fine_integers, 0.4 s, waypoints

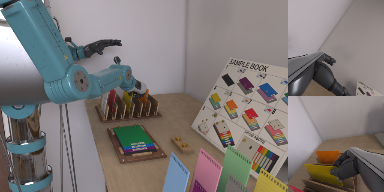R 412 158 98, -12 82 -56, 98 0 -21, 0, tips 15 42 124, 21 52 125, 5 53 125. L 347 293 286, 54 -84 -6, -80 -49 -34, 96, tips 15 12 123, 21 -106 124, 4 -106 125. Base. Camera 151 -943 384, 27 93 -25, 96 -28 -1
41231,15832,9757,-16714,-14964,-6584,0,1519,4185,12358,2079,5247,12503,458,5335,12456,34684,29295,28562,15760,-12545,17959,9600,1514,1194,12311,2122,-10562,12426,405,-10615,12531,0,0,0

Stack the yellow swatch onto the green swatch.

41458,13954,11023,-16706,-14961,-6585,0,2020,7645,10325,1864,2673,11130,493,4197,11812,34681,29293,28562,15760,-12545,17959,9600,1513,1192,12312,2123,-10561,12426,405,-10614,12531,-57,-27,2
